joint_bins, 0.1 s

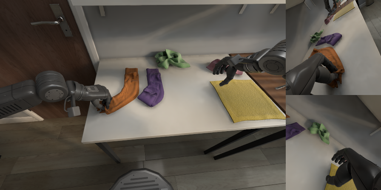R joints 83 81 -65 115 -115 66 -138, 511 -386 112, 8 0 -100, 99 -7 8, 52, tips 15 13 124, 21 80 125, 4 80 125, -13 81 122, -28 83 109. L joints 89 58 -86 120 79 -50 5, 454 129 23, 2 -2 -100, -52 85 -3, 0, tips 15 -36 126, 23 -51 126, 5 -52 126, -13 -47 122, -28 -50 109. Torso joints 174. Base. Head -5 42. Camera 162 -8 467, 61 -6 -79, -9 -100 1

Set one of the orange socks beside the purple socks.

128 128 128 128 128 128 128 138 128 128 128 128 128 128 128 128 128 128 128 128 128 128 128 131 124 129 125 130 122 130 0 128 128 128 128 128 128 128 128 128 128 128 128 128 128 128 128 128 128 128 128 128
